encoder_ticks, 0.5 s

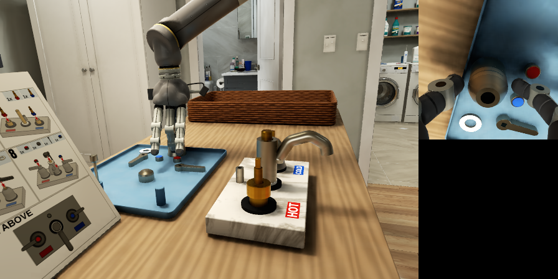R joints 27 62 31 62 -52 74 -129, 771 -144 886, 0 0 -100, -38 93 0, 60, tips 0 -43 176, 30 123 159, 0 40 178, -30 125 157. Torso joints 777. Base. Camera 327 537 1117, 43 -86 -28, -90 -43 -5
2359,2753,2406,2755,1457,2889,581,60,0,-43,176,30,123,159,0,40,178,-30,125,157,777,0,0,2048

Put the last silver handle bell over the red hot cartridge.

2359,2753,2406,2755,1457,2889,581,31,0,-33,175,30,124,157,0,30,177,-30,124,157,777,0,0,2048
